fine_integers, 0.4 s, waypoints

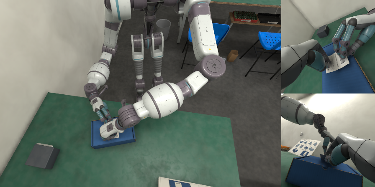R 577 -343 113, 75 46 -48, 56 -4 83, 0, tips 21 49 153, 30 65 154, 6 67 153. L 657 -337 100, 1 1 -100, -20 98 1, 0, tips 18 -52 152, 26 -63 154, 5 -62 153. Base. Camera 897 -195 930, -50 6 -86, 15 99 -2
57705,-34304,11251,15346,19051,13601,0,2149,4880,15260,2993,6500,15425,609,6681,15302,65707,-33660,9961,-3103,31198,95,0,1754,-5207,15208,2561,-6304,15369,531,-6184,15271,0,0,0

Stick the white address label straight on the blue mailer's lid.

58053,-34398,11727,15269,19105,13434,0,2130,4687,15288,2996,6691,15433,604,6907,15331,65930,-33521,9206,-3036,31153,234,0,2438,-7931,14054,2918,-4501,14555,615,-5593,14973,3,6,9
